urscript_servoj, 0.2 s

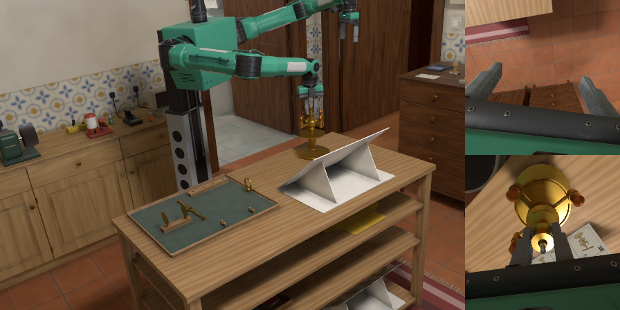R joints 87 4 -102 82 -92 77 -50, 567 93 213, 1 0 -100, 78 63 1, 26. L joints 107 57 -91 85 -82 104 -101, 623 420 483, 0 0 -100, -77 64 0, 110. Torso joints 753. Base. Camera 1444 -1738 902, -54 74 -40, 83 55 -10
servoj([1.5139, 0.0727, -1.7857, 1.4366, -1.6096, 1.3390, -0.8749]) # right
rq_move(194) # right
servoj([1.8649, 0.9919, -1.5818, 1.4840, -1.4312, 1.8202, -1.7600]) # left
rq_move(0) # left
set_torso([0.753])
set_base([0.000, 0.000, 0.0000])

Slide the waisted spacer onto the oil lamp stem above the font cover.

servoj([1.5054, 0.0716, -1.7908, 1.4307, -1.6176, 1.3305, -0.8770]) # right
rq_move(254) # right
set_base([0.000, 0.000, -0.0001])
